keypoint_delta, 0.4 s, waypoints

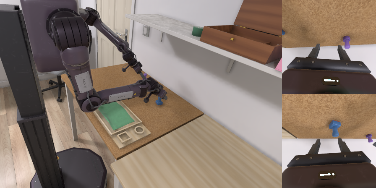R 208 611 938, 47 69 55, -77 1 64, 60. L 80 607 1202, 58 79 21, -34 0 94, 60. Base. Camera 709, 6 54 84, 99 -11 0

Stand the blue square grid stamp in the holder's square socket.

R497504505 L494511592505491508511491511 B500500500
